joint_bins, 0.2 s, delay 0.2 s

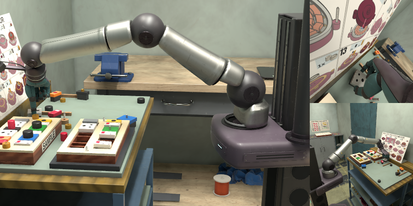R joints -1 59 -22 47 -19 68 82, 714 -197 54, 0 0 -100, 9 -100 0, 27, tips 15 17 124, 15 76 125, 6 43 69, -10 40 61, -21 40 55. Torso joints 623. Base. Camera 510 1387 547, -12 -95 -29, -99 12 0

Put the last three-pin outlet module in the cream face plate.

123 102 134 158 122 104 102 35 128 128 128 128 128 128 128 128 126 128 128 127 128 128 127 128 128 128 128
